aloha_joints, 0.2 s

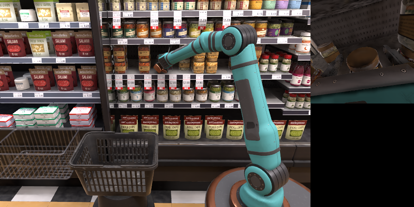R joints 56 20 95 -113 41 -56, 473 -856 968, -6 -99 -9, -100 6 -1, 110. Camera 523 729 1328, 2 -90 -43, -100 -2 -1
[0.980, 0.346, 1.663, -1.978, 0.717, -0.972, 1.00]

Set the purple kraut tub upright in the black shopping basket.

[0.988, 0.328, 1.664, -1.843, 0.616, -1.063, 1.00]
